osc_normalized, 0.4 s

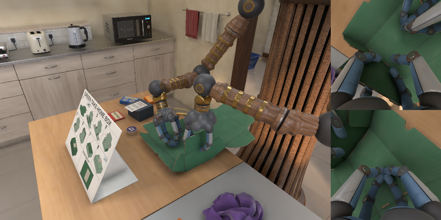R 623 -138 816, 1 55 -84, 1 -84 -55, 3, tips 0 -18 178, 12 -7 177, 1 4 171, -11 -6 176. L 592 1 891, 0 -5 -100, 1 -100 5, 42, tips 0 31 179, 32 0 179, 1 -30 178, -32 0 179. Base. Camera 1096 554 1487, -46 -74 -50, -85 53 -1

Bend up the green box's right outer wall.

[0.000, 0.003, 0.001, -0.004, 0.000, 0.000, 0.94, 0.000, 0.000, 0.000, 0.000, 0.000, 0.000, 0.000, 0.000, 0.000, 0.000, 0.000, 0.000, 0.023, 0.321, 0.166, -0.503, -0.005, 0.001, 0.61, 0.000, 0.000, 0.000, 0.000, 0.000, 0.000, 0.000, 0.000, 0.000, 0.000, 0.000, 0.000, 0.000, 0.002, -0.001]
